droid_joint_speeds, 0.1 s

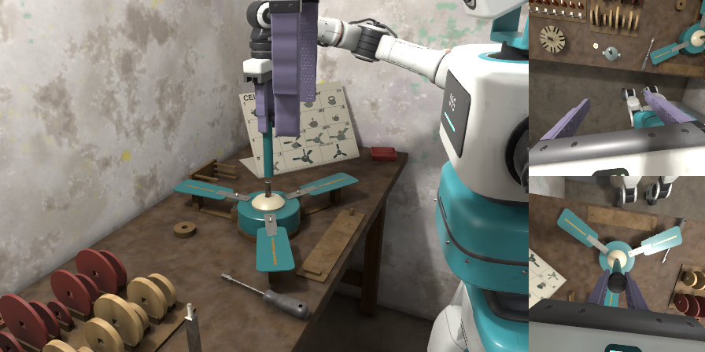R joints 102 43 -84 80 -83 106 53, 521 -277 297, -1 0 -100, 26 97 0, 33. L joints -18 140 53 92 -40 106 -139, 363 252 493, 0 0 -100, 0 -100 0, 128. Torso joints 378. Base. Camera 289 736 626, 21 -89 -41, -97 -22 -3

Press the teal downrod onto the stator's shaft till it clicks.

[-0.02, -0.02, -0.01, -0.02, -0.02, -0.03, -0.01, 0.84, -0.01, 0.00, 0.00, -0.01, -0.01, 0.00, -0.01, 0.00, 0.000, 0.000, 0.000, 0.00]
